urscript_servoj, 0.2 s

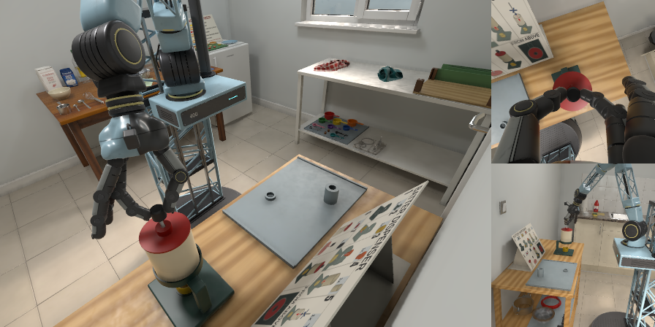R joints 32 17 -12 118 24 24 52, 556 -418 1080, 35 -19 -92, -44 -90 2, 20, tips 0 -23 175, 30 96 176, 0 21 178, -30 96 176. Torso joints 527. Camera 935 -530 1418, -59 55 -59, 72 69 -7
servoj([0.5640, 0.3014, -0.2071, 2.0676, 0.4206, 0.4130, 0.9124])
rq_move(222)
set_thumb([0.000, -0.023, 0.175])
set_index([0.030, 0.096, 0.176])
set_middle([0.000, 0.021, 0.178])
set_ring([-0.030, 0.096, 0.176])
set_torso([0.527])

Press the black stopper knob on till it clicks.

servoj([0.5495, 0.3123, -0.2160, 2.0727, 0.4069, 0.3974, 0.9258])
rq_move(246)
set_thumb([0.000, 0.004, 0.163])
set_middle([0.000, -0.020, 0.156])
set_ring([-0.030, 0.095, 0.176])
